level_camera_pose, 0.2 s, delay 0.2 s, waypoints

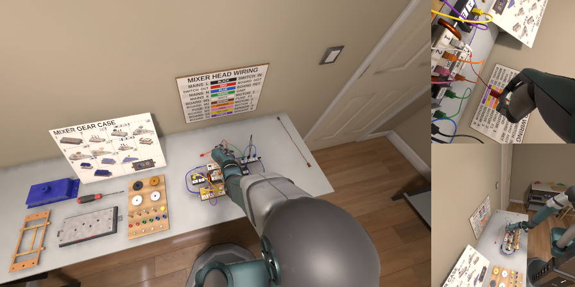R 53 636 369, 43 50 75, -87 1 49, 0, tips 17 43 107, 19 55 108, 6 46 62. Base. Head 82 58. Camera 855, 0 85 53, 100 0 0
R513659342543550575413501549000t500500500i500500500m500500500 B500500500 E500500

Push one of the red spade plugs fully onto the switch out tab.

R513659342544550575413501550000t502514490i503487492 B431504429 E497500
